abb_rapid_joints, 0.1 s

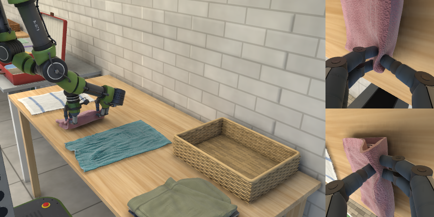R joints 2 7 56 74 -86 64, 446 -53 58, -2 55 -83, 1 -83 -55, 2, tips 0 -12 144, 12 7 145, -12 8 145. L joints -59 3 76 4 -71 148, 283 -53 58, 1 53 -85, 0 -85 -53, 2, tips 0 9 143, 12 -10 146, -12 -11 146. Torso joints 820. Base. Camera -275 -1472 777, 58 71 -41, 78 -63 2
T_ROB_R: MoveAbsJ [2.2,6.7,56.5,73.8,-85.7,64.0], vmax, fine, tool0;
T_ROB_R: g_MoveTo 2.5;
T_ROB_R: Set_thumb [0.0,-12.1,144.4];
T_ROB_R: Set_index [11.5,7.0,145.2];
T_ROB_R: Set_middle [-11.5,7.9,145.1];
T_ROB_L: MoveAbsJ [-59.1,3.0,75.8,3.8,-71.3,147.7], vmax, fine, tool0;
T_ROB_L: g_MoveTo 2.2;
T_ROB_L: Set_thumb [0.0,8.7,142.6];
T_ROB_L: Set_index [11.5,-10.1,146.4];
T_ROB_L: Set_middle [-11.5,-11.0,146.0];
Set_torso [819.8];
Set_base [0.0,0.0,0.0];

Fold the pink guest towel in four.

T_ROB_R: MoveAbsJ [5.9,9.7,49.1,73.8,-89.1,58.8], vmax, fine, tool0;
T_ROB_R: g_MoveTo 0.0;
T_ROB_R: Set_thumb [0.0,12.3,130.6];
T_ROB_R: Set_index [11.5,-11.9,136.0];
T_ROB_R: Set_middle [-11.5,-10.7,136.0];
T_ROB_L: MoveAbsJ [-61.1,6.5,69.6,2.6,-68.9,149.9], vmax, fine, tool0;
T_ROB_L: g_MoveTo 0.0;
T_ROB_L: Set_thumb [0.0,-13.0,130.5];
T_ROB_L: Set_index [11.5,10.6,136.4];
T_ROB_L: Set_middle [-11.5,7.8,137.4];
Set_base [0.2,0.0,0.0];
